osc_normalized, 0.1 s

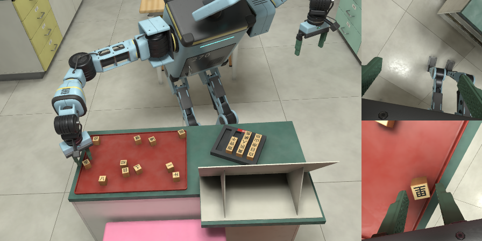R 364 -707 63, -1 0 -100, 18 -98 -1, 40. L 413 312 282, 0 0 -100, 0 -100 0, 110. Base. Camera 1286 -592 1056, -67 23 -71, 40 91 -8

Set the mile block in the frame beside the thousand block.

[-0.020, 0.004, -0.038, 0.000, 0.000, 0.000, 0.27, 0.000, 0.000, 0.000, 0.000, 0.000, 0.000, -1.00, 0.000, 0.000, 0.000]
